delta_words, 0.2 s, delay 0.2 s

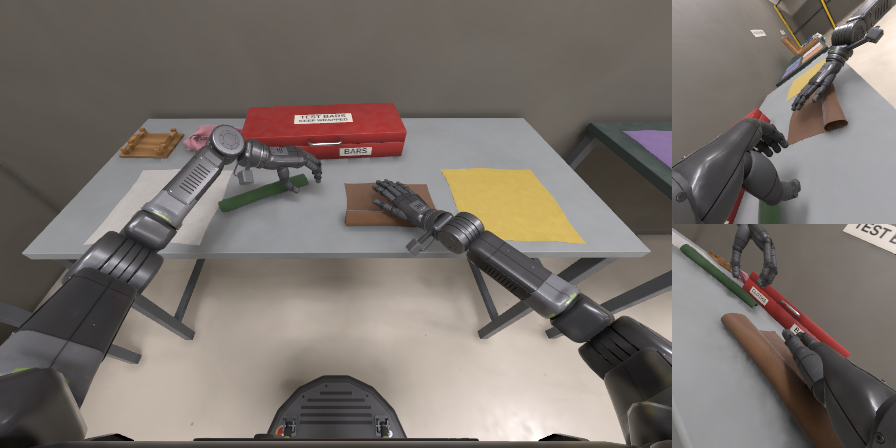R 158 549 478, -25 88 40, -46 -47 75, 30, tips 57 103 75, 27 143 96, 4 153 102, -18 145 98, -40 123 85. L -82 459 523, 33 94 12, -88 35 -32, 50, tips 15 -14 124, 21 -79 125, 4 -80 125, -13 -80 122, -27 -82 109. Base. Head 0 49. Camera 1395, 0 77 64, 100 0 0

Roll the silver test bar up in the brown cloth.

R right 1 up 2 near 44 tipaway 0 close 1t500501499i500501501m500500500l500500500 L right 0 close 1t500500500i500500500m500500500r500500500l500500500 B500500500
